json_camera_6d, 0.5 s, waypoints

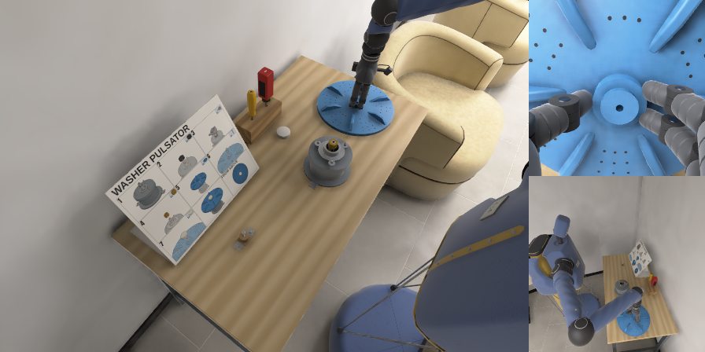R 361 -301 1286, 0 57 82, -29 79 -54, 46, tips 0 -35 177, 15 33 178, -15 34 178. Base. Camera 940, 0 -57 -82
{"arm": {"position": [0.361, -0.301, 1.286], "rotation": [0.956, 0.244, -0.165, -0.295, 0.785, -0.544], "gripper": 0.046, "thumb": [0.000, -0.035, 0.177], "index": [0.015, 0.033, 0.178], "middle": [-0.015, 0.034, 0.178]}, "base": [0.000, 0.000, 0.000]}

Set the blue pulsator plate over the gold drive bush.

{"arm": {"position": [0.360, -0.320, 1.255], "rotation": [0.956, 0.244, -0.166, -0.295, 0.785, -0.544], "gripper": 0.027, "thumb": [0.000, -0.002, 0.164], "index": [0.015, 0.010, 0.171], "middle": [-0.015, 0.009, 0.171]}, "base": [0.000, 0.000, 0.000]}
